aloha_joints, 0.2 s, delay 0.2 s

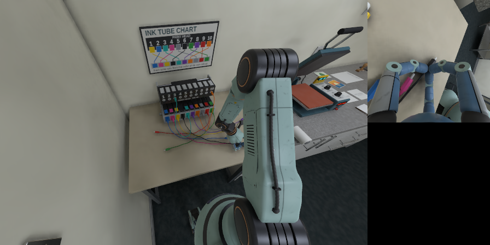R joints 15 41 121 117 -41 40, 318 -245 864, -27 -55 -79, -95 4 30, 5, tips 0 -11 132, 8 4 131, -9 6 132. Torso joints 310. Base. Head -14 52. Camera 43 191 1556, 60 -15 -78, -25 -97 0
[0.257, 0.719, 2.105, 2.050, -0.718, 0.705, 0.03, 0.000, -0.011, 0.132, 0.008, 0.004, 0.131, -0.009, 0.006, 0.132, 0.310, 0.000, 0.000, 0.000, -0.251, 0.899]

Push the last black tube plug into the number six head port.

[0.259, 0.643, 2.124, 2.104, -0.746, 0.629, 0.00, 0.000, -0.004, 0.128, 0.001, 0.000, 0.126, 0.000, 0.000, 0.126, 0.310, 0.000, 0.000, 0.000, -0.251, 0.899]
